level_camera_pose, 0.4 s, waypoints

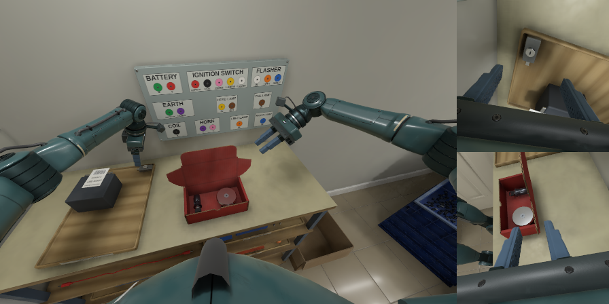R 113 345 421, -74 64 -18, -24 0 97, 34. L -368 440 478, -27 96 2, 24 9 -97, 86. Base. Camera 553, 0 66 75, 100 0 0
R528586355426564482476500597034 L408610370473596502524509403086 B500500500

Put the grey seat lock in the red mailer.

L406615372473596503521509403046
